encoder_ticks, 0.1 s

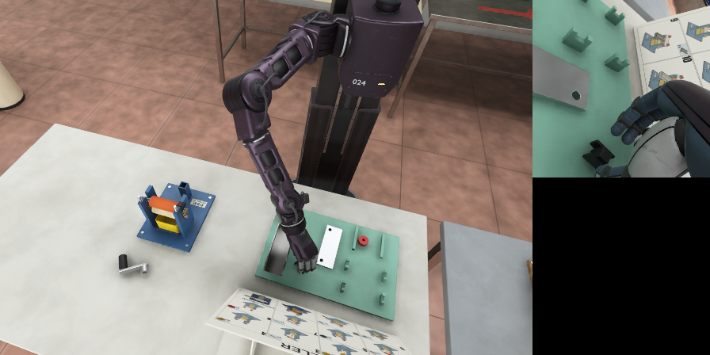R joints 94 34 -143 87 28 -8 66, 547 -151 47, 10 -10 -99, 69 72 0, 30, tips 13 18 104, 18 60 105, 3 61 105, -11 61 102, -23 62 92. Torso joints 759. Base. Camera 891 -237 860, -60 -4 -80, -9 100 3
3114,2431,423,3042,2370,1955,2804,30,13,18,104,18,60,105,3,61,105,-11,61,102,-23,62,92,759,0,0,2048

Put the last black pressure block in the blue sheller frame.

3073,2433,448,3011,2353,1965,2796,29,13,18,104,18,60,105,3,61,105,-11,60,102,-23,63,92,759,0,0,2048
